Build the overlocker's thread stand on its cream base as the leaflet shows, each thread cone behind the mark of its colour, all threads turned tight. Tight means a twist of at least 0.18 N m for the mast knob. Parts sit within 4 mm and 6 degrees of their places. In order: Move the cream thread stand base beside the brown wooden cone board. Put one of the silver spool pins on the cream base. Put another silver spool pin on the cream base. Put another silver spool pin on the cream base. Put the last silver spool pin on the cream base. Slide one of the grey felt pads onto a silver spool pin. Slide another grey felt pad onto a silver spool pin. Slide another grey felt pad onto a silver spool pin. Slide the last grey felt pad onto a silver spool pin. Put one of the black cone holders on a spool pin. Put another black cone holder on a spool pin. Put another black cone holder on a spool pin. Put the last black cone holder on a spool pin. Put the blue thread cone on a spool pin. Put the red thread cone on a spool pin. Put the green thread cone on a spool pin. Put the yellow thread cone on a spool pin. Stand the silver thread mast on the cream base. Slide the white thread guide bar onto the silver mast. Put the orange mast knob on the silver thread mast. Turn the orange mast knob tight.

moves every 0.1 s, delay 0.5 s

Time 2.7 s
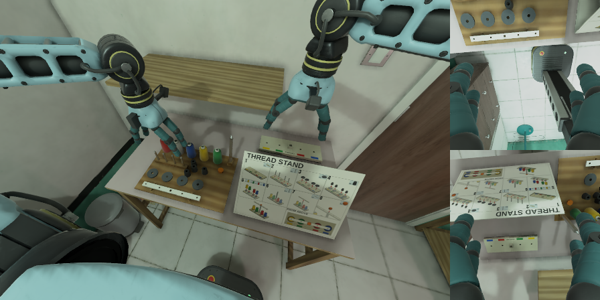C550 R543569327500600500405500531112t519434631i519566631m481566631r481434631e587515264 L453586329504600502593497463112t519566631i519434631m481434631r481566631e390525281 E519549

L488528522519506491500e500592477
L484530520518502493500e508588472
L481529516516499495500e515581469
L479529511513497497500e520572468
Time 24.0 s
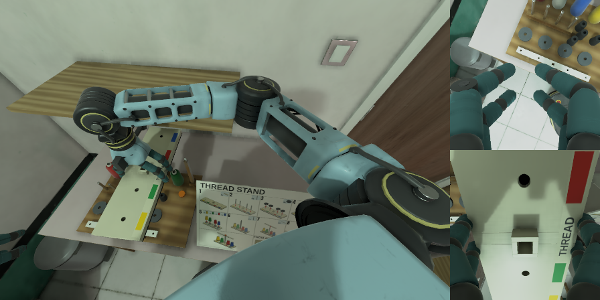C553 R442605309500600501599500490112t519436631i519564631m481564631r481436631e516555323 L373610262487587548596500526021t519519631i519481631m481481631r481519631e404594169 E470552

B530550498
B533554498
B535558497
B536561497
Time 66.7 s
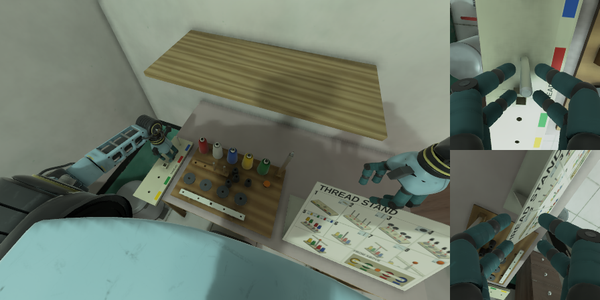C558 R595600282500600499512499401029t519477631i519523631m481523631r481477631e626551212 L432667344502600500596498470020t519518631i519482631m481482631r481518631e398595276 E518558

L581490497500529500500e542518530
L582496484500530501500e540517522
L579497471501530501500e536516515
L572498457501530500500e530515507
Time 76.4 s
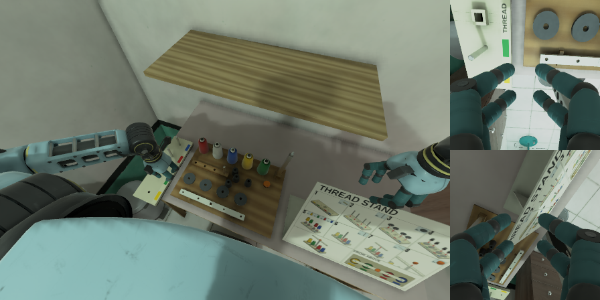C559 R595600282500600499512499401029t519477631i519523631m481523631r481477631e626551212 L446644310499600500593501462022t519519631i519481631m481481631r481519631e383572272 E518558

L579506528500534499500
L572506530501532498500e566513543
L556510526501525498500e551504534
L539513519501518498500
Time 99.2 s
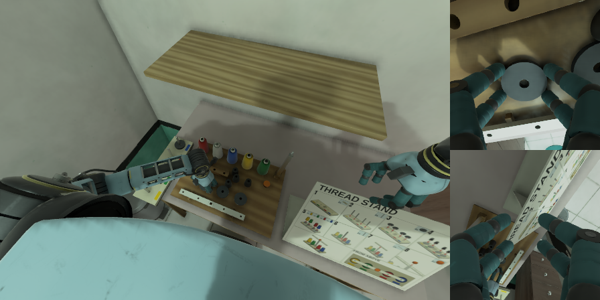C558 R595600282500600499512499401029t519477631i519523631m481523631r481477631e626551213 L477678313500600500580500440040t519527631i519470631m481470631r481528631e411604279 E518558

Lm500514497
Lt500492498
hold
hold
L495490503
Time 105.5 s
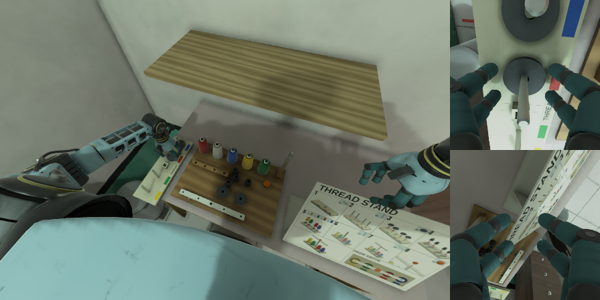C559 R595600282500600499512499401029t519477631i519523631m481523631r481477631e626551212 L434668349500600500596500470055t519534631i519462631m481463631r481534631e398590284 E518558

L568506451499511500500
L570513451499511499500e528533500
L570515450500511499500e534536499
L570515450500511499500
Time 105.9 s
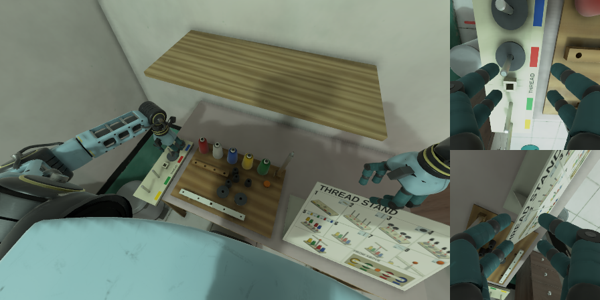C558 R595600282500600499512499401029t519477631i519523631m481523631r481477631e626551212 L444652342500600501594500465057t519537632i519463631m481463631r481537631e395585284 E518558

L569516450500511499500
L569516451500511499500
L566520453500510499500
L560524457500510500500
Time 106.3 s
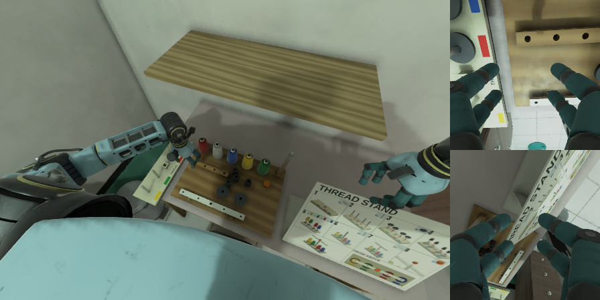C558 R595600282500600499512499401029t519477631i519523631m481523631r481477631e626551212 L464655328500600500589500455057t519537632i519463631m481463631r481537631e401593284 E518558

L544529468e537521493
L527529479500505499500e525515492
L512522489500502499500
L504513495
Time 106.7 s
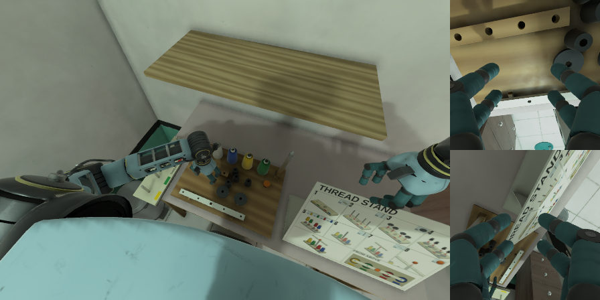C558 R595600282500600499512499401029t519477631i519523631m481523631r481477631e626551213 L485660313500600500583500445057t519537632i519463631m481463631r481537631e414603284 E518558

hold
hold
hold
hold
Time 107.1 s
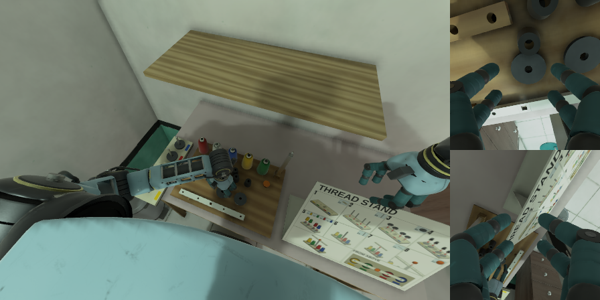C558 R595600282500600499512499401029t519477631i519523631m481523631r481477631e626551213 L497669305500600500580500440057t519537632i519463631m481463631r481537631e424609283 E518558

hold
hold
L498500500
hold
hold
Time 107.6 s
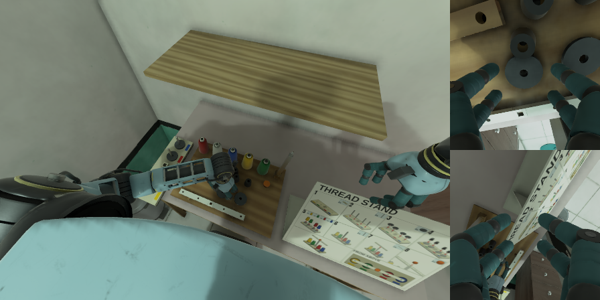C558 R595600282500600499512499401029t519477631i519523631m481523631r481477631e626551213 L497670305500600500580500440057t519537632i519463631m481463631r481537631e424609282 E518558

hold
L498508500
L498517499
L498522499
L499521499
L499514499
hold
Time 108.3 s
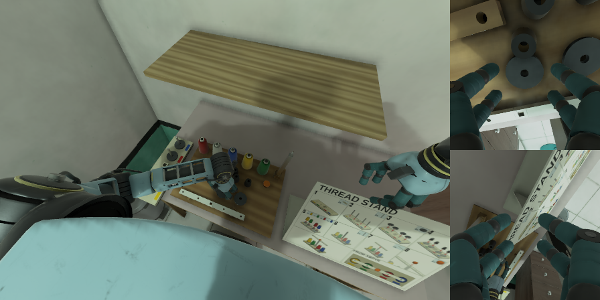C558 R595600282500600499512499401029t519477631i519523631m481523631r481477631e626551213 L497671305500600500580500440057t519537632i519463631m481463631r481537631e424609282 E518558

hold
L499501500t500495500i500505500m500505500r500495500
hold
Lr500495500
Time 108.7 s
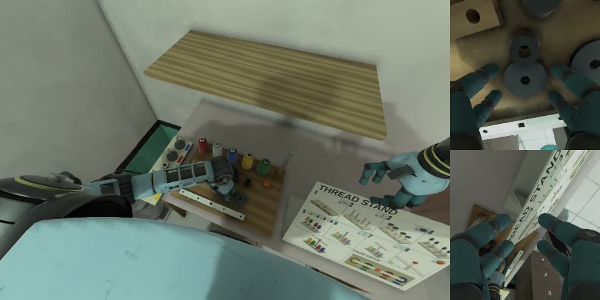C558 R595600282500600499512499401029t519477631i519523631m481523631r481477631e626551212 L497677305500600500580500440057t519537632i519463631m481463631r481537631e425610281 E518558

Lt500495500i500505500m500505500r500495500
Lt500495500i500505500m500505500r500495500
Lt500494500i500505500m500505500r500495500
Lt500494500i500505500m500505500r500495500
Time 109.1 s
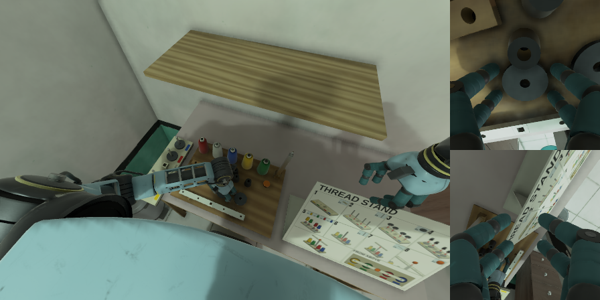C558 R595600282500600499512499401029t519477631i519523631m481523631r481477631e626551213 L497678305500600500580500440052t519534632i519466631m481465631r481534631e425610281 E518558

Lt500494500i500506500m500505500r500495500
Lt500494500i500501500m500502500r500499500
Lt500496499i500505499m500505499r500495499
Lt500493497i500511497m500511497r500490497
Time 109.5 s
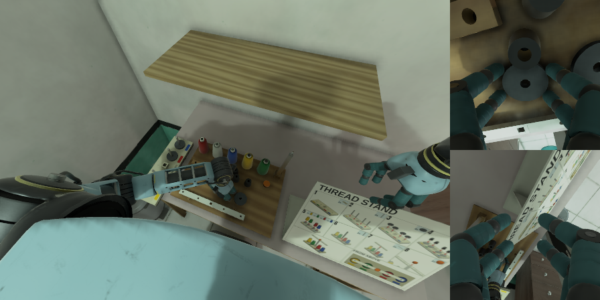C558 R595600282500600499512499401029t519477631i519523631m481523631r481477631e626551213 L497678305500600500580500440043t519529632i519470631m481469631r481529631e425610281 E518558

Lt500491497i500516496m500515496r500485496
hold
Lr500487497
Lt499492498i500514497
hold
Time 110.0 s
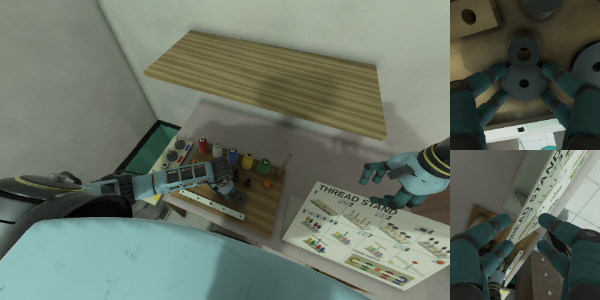C558 R595600282500600499512499401029t519477631i519523631m481523631r481477631e626551213 L497678305501600500580500440039t519526632i519471632m481471631r481527631e425610281 E518558

hold
L493490500500499500500
L484480503500496500500
L464473507500492500500
L446471512500487500500e452479495
L431472514500484500500e442471492
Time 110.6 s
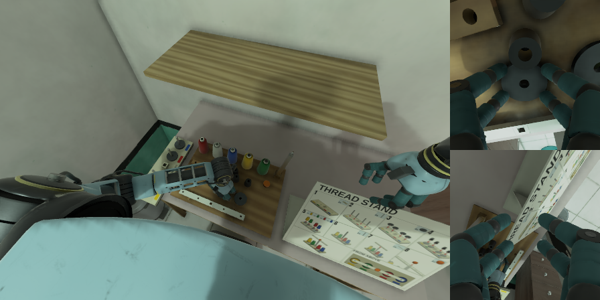C558 R595600282500600499512499401029t519477631i519523631m481523631r481477631e626551213 L497678305500600500580500440037t519526631i519473631m481472631r481526631e425610281 E518558

L424472516500483500500e439463490
L421472516500482500500
L421472517499482501500
L421472517499482501500
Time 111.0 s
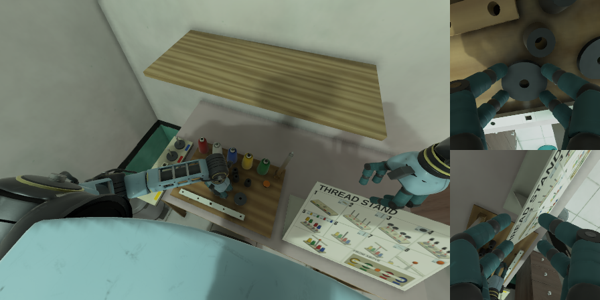C558 R595600282500600499512499401029t519477631i519523631m481523631r481477631e626551212 L489671307500600500584500445037t519526631i519473631m481472631r481526631e417606281 E518558

L421472517499482501500
L421472517500482501500
L422472517500482500500
L425476516500483500500
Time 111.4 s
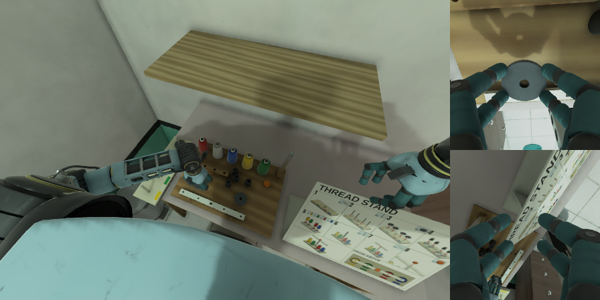C558 R595600282500600499512499401029t519477631i519523631m481523631r481477631e626551212 L466663312501600500592499461037t519526631i519473631m481472631r481526631e398594278 E518558

L430482516500484501500
L447496513500487501500
L465509509
L482513504
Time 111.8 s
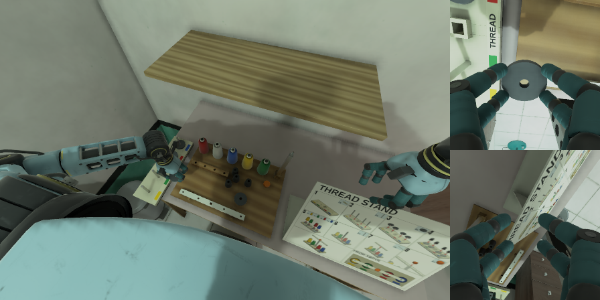C558 R595600282500600499512499401029t519477631i519523631m481523631r481477631e626551213 L442655317501600500598499480037t519526631i519473631m481472631r481526631e384569277 E518558

hold
hold
hold
hold
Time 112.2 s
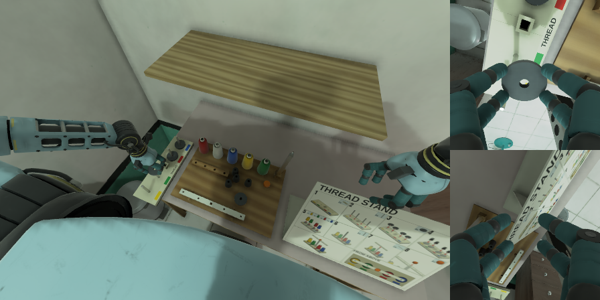C558 R595600282500600499512499401029t519477631i519523631m481523631r481477631e626551213 L424652321501600499600499495037t519526631i519473631m481472631r481526631e382547280 E518558

hold
hold
hold
hold
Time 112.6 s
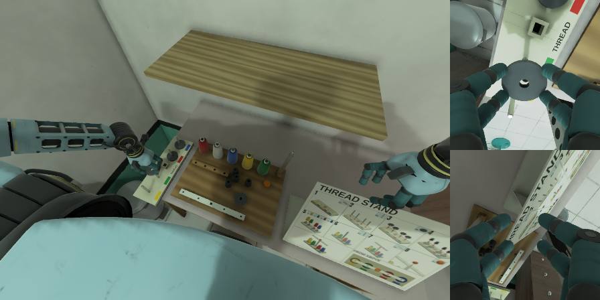C558 R595600282500600499512499401029t519477631i519523631m481523631r481477631e626551213 L422655321501600499600499496037t519526631i519473631m481472631r481526631e382549280 E518558

L501499499
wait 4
L500501498
L500503498
L500505498
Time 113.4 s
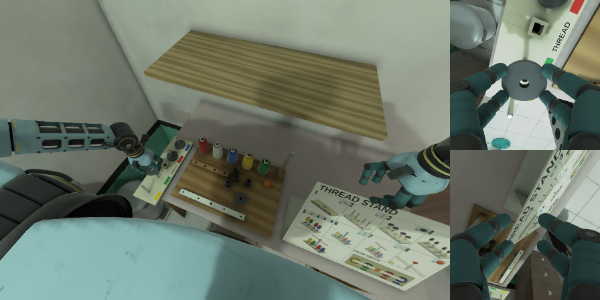C558 R595600282500600499512499401029t519477631i519523631m481523631r481477631e626551213 L422655321500600500600500496037t519526631i519473631m481472631r481526631e382550280 E518558

L500506498
hold
L500503499
hold
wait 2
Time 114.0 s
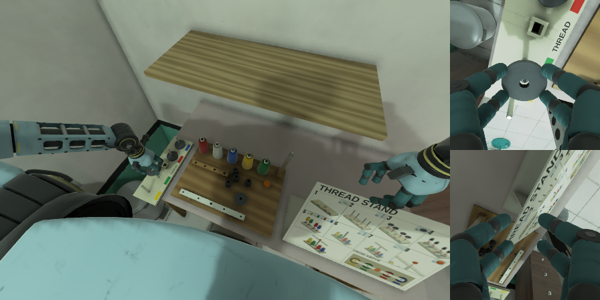C558 R595600282500600499512499401029t519477631i519523631m481523631r481477631e626551213 L422656321500600499600500496037t519526631i519473631m481472631r481526631e382551280 E518558

L500511499
L500523499
L500536499
L500542499
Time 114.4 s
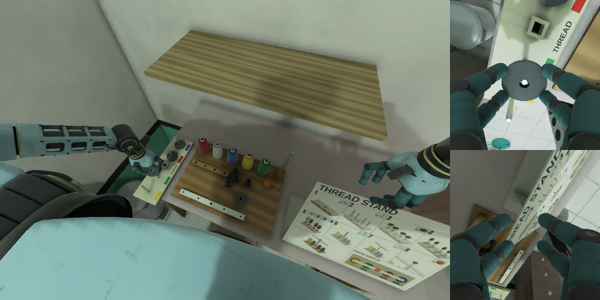C558 R595600282500600499512499401029t519477631i519523631m481523631r481477631e626551213 L423657321500600499600500496037t519526631i519473631m481472631r481526631e382552279 E518558

L500540499
L501533498t500494499i499511498m499510498r499490498
L501521498t500498499i500504499m500503499r500497499
L501511498t500501500i500499500m500499500r500501500
Lt500503500i500497500m500497500r500503500
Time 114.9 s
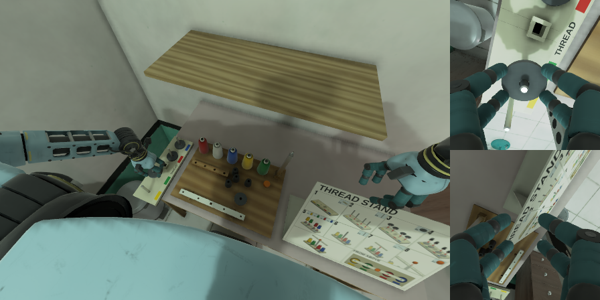C558 R595600282500600499512499401029t519477631i519523631m481523631r481477631e626551213 L422664321501600499600499496037t519526631i519473631m481472631r481526631e382563277 E518558

Lt500505500i500495500m500495500r500505500
Lt500508500i500493500m500493500r500507500
Lt500506500i500493500m500495500
Lt500503500i500493500m500498500r500503500
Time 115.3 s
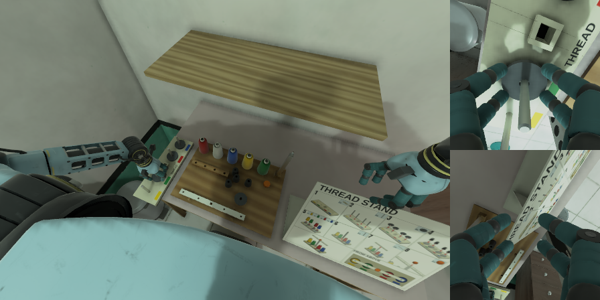C558 R595600282500600499512499401029t519477631i519523631m481523631r481477631e626551213 L423674321501600499600499496038t519526631i519472631m481471631r481527631e384572274 E518558

hold
Li500496500m500501500
Li500497500
hold
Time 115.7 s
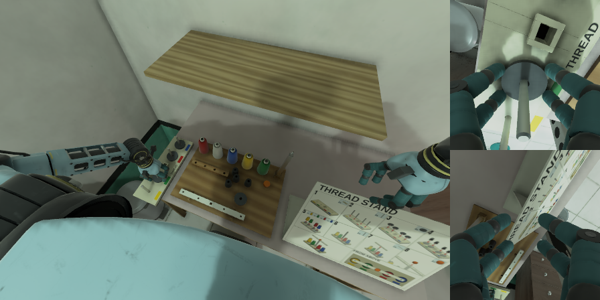C558 R595600282500600499512499401029t519477631i519523631m481523631r481477631e626551213 L423674321500600500600500496048t519533631i519468631m481466631r481532631e384573275 E518558

Li500499500
Li500501500
Li500502500
L500497499i500503500
L500485499
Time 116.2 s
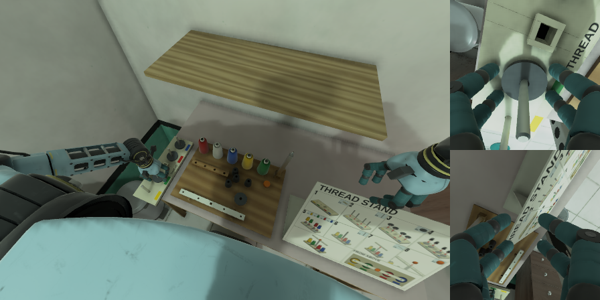C558 R595600282500600499512499401029t519477631i519523631m481523631r481477631e626551213 L423674321500600500600500496055t519534631i519463631m481466631r481534631e384573274 E518558

L500469499
L505449499500501500500
L513437496500504500500t500503500i500498500m500497500r500503500
L533441490500509500500
L553455484500515500500
L569477479499520500500
L578495478499523500500
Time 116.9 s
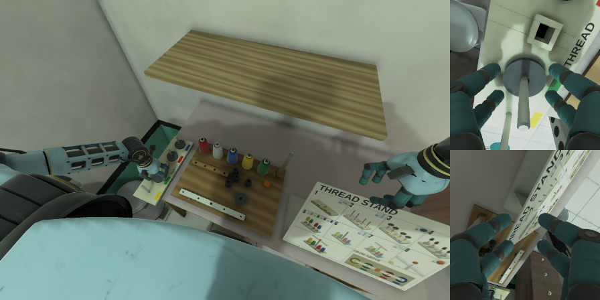C558 R595600282500600499512499401029t519477631i519523631m481523631r481477631e626551213 L423669321500600500600500496053t519534631i519465631m481466631r481534631e382565276 E518558

L582507478500524500500
L585513479500525499500
L587515479501525499500
L587516478501525499500
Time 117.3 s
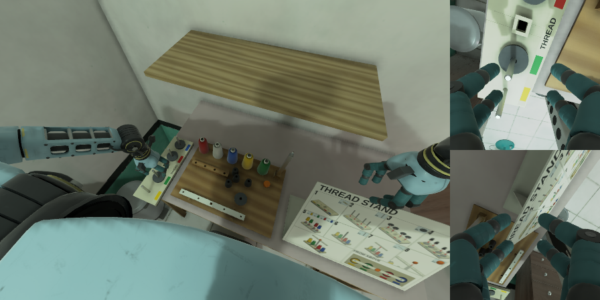C558 R595600282500600499512499401029t519477631i519523631m481523631r481477631e626551213 L433653319500600500599500486057t519537631i519464631m481463631r481536631e382559278 E518558

L587516477501525499500
L586516477501525499500
L586516476500525499500
L585516477501525499500e573526520
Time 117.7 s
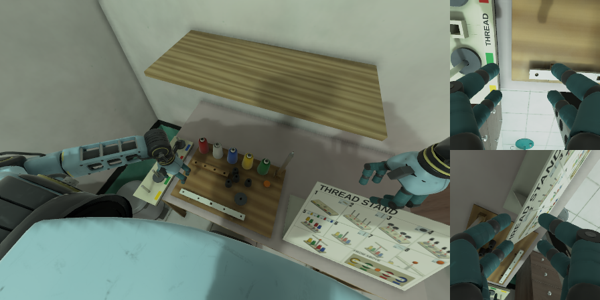C558 R595600282500600499512499401029t519477631i519523631m481523631r481477631e627551213 L457655312500600499593500462057t519537631i519463631m481463631r481537631e393588277 E518558

L583516477500524499500e572514526
L578516479501523499500e569507524
L562518483500518499500
L543519487500513499500
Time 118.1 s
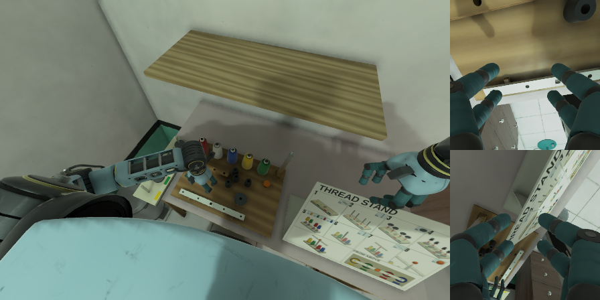C558 R595600282500600499512499401029t519477631i519523631m481523631r481477631e626551213 L483660306500600499579500439057t519537631i519463631m481463631r481537631e413604282 E518558

L524515492500508499500
hold
hold
L500502499500500499500
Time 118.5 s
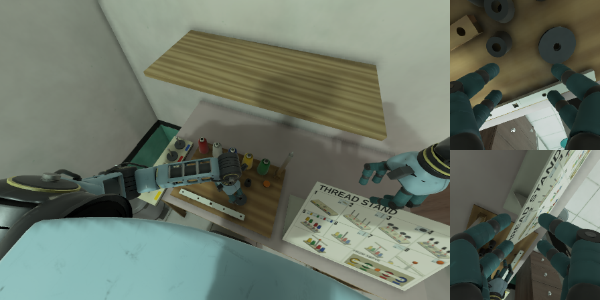C558 R595600282500600499512499401029t519477631i519523631m481523631r481477631e626551213 L508665300500600500562500421057t519537631i519463631m481463631r481537631e435608289 E518558

hold
hold
L498509499
L497517499
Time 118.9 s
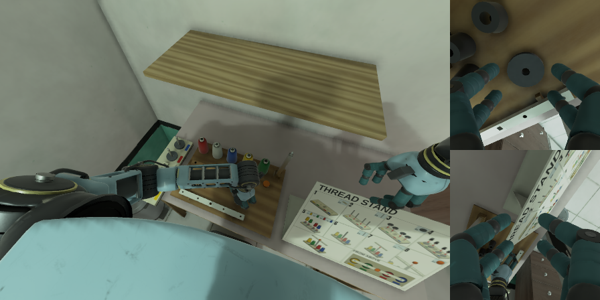C558 R595600282500600499512499401029t519477631i519523631m481523631r481477631e626551213 L517670297500600500554500416057t519537631i519463631m481463631r481537631e441609289 E518558

L497523499
L498522499
L498515499
hold
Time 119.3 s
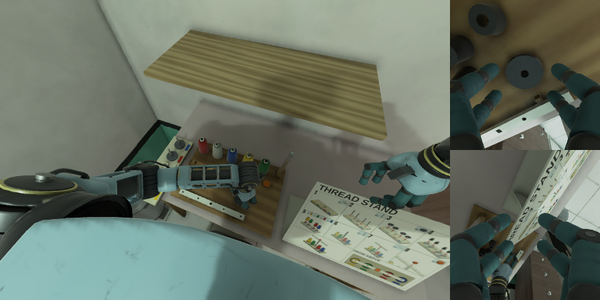C558 R595600282500600499512499401029t519477631i519523631m481523631r481477631e626551212 L517670297500600500554500416057t519537631i519463631m481463631r481537631e441609289 E518558

hold
Lt500495500i500505500m500505500r500495500
L499500500
Lt500495500i500505500m500505500r500495500
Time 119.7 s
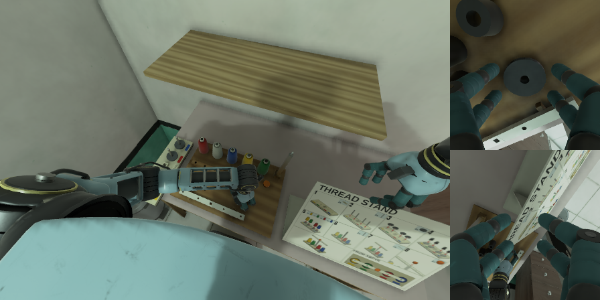C558 R595600282500600499512499401029t519477631i519523631m481523631r481477631e626551213 L517676297500600500554500416057t519537631i519463631m481463631r481537631e442609288 E518558

Lt500495500i500505500m500505500r500495500
Lt500495500i500505500m500505500r500495500
Lt500495500i500505500m500505500r500495500
Lt500495500i500505500m500505500r500495500
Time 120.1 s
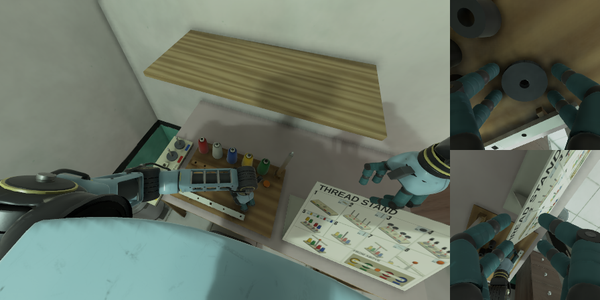C558 R595600282500600499512499401029t519477631i519523631m481523631r481477631e626551213 L517678297500600500554500416054t519535631i519465631m481464631r481535631e441609288 E518558

Lt500495500i500505500m500501500r500495500
Lt500499500i500502500m500502500r500498500
Lt500496499i500507499m500508499r500493499
Lt500493498i500513497m500514497r500489497
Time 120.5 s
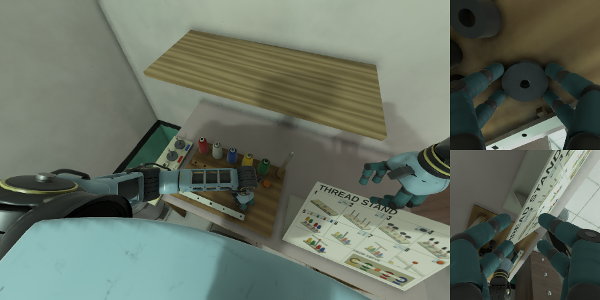C558 R595600282500600499512499401029t519477631i519523631m481523631r481477631e626551213 L517678297500600500554500416043t519529631i519470631m481469631r481530631e442609288 E518558

Lt500492498i500515497m500515497r500487497
Li500513497
hold
hold
L497486499
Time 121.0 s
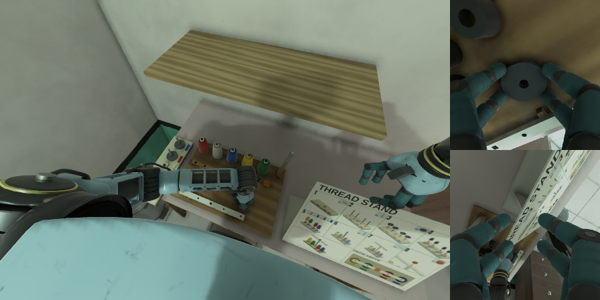C558 R595600282500600499512499401029t519477631i519523631m481523631r481477631e626551213 L517678297500600500554500416038t519526631i519472631m481470631r481527631e442609288 E518558

L492473500500498500500
L473464502500491500500
L452465503500485500500e451492498
L432471504500479500500e435489492
L422476505500476500500e427483487
L417480505500474500500
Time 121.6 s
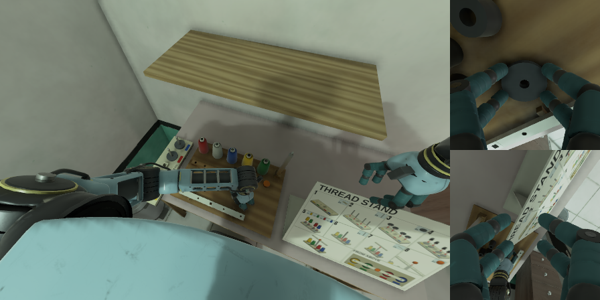C558 R595600282500600499512499401029t519477631i519523631m481523631r481477631e626551213 L516675297500600500554500416037t519526631i519473631m481471631r481527631e440609289 E518558

L416481505500473501500
L415482505500473501500
L415482505499473501500
L415482506499473501500
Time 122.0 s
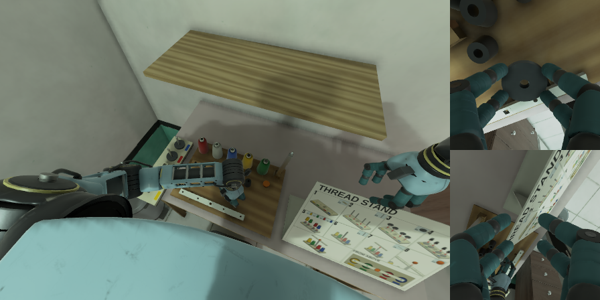C558 R595600282500600499512499401029t519477631i519523631m481523631r481477631e626551212 L500665298501600500569499427037t519526631i519473631m481471631r481527631e424606287 E518558

L415482506499473501500
L416482505500473501500
L416481505500473501500
L417481505500474501500
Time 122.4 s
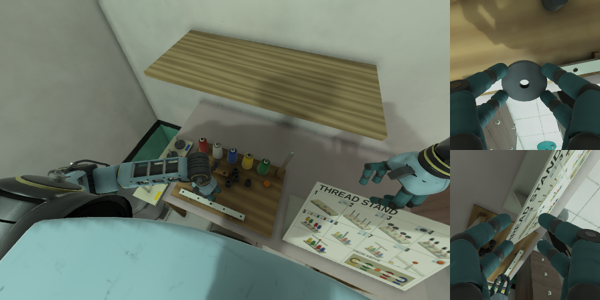C558 R595600282500600499512499401029t519477631i519523631m481523631r481477631e626551212 L475660300501600500586499449037t519526631i519473631m481471631r481527631e401594282 E518558

L417482506500474501500
L419486506500474501500
L424491506500475501500
L442504504500481501500
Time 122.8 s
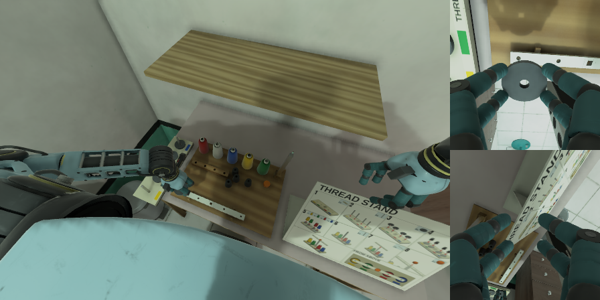C558 R595600282500600499512499401029t519477631i519523631m481523631r481477631e626551213 L450655302501600500597499476037t519526631i519473631m481471631r481527631e384567279 E518558

L462514502500488500500
L481516501
hold
hold
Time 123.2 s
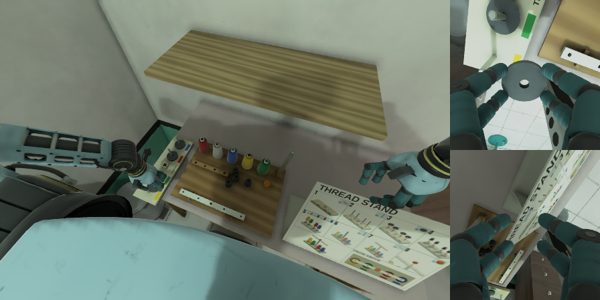C558 R595600282500600499512499401029t519477631i519523631m481523631r481477631e626551213 L425650303501600500600499503037t519526631i519473631m481471631r481527631e383537278 E518558

L500501499
hold
hold
L500502499
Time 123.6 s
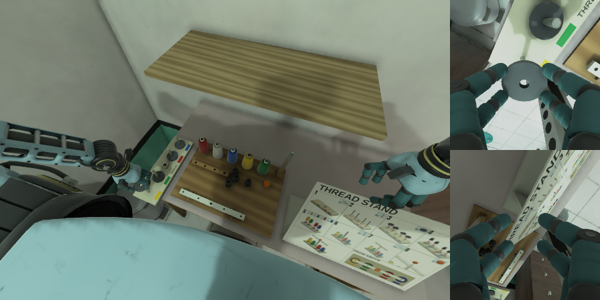C558 R595600282500600499512499401029t519477631i519523631m481523631r481477631e627551213 L416654304501600500599499514037t519526631i519473631m481471631r481527631e383535278 E518558

L500504499
L500506499
L500506498
hold
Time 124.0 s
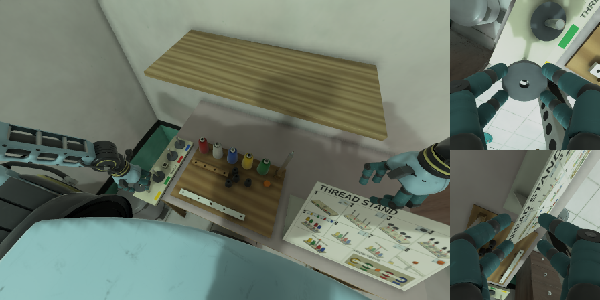C558 R595600282500600499512499401029t519477631i519523631m481523631r481477631e626551213 L415655304501600500599499514037t519526631i519473631m481471631r481527631e383535278 E518558

hold
L500501499
hold
hold
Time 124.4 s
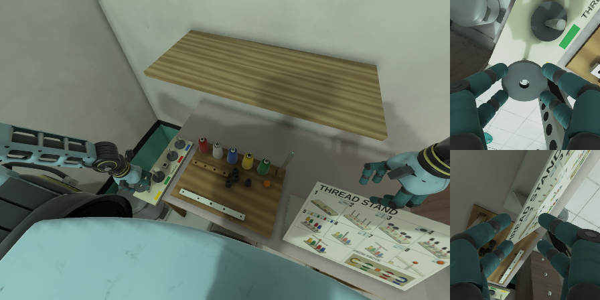C558 R595600282500600499512499401029t519477631i519523631m481523631r481477631e626551213 L416656304501600500599499514037t519526631i519473631m481471631r481527631e383537278 E518558

hold
L500511499
L500523499
L500536499
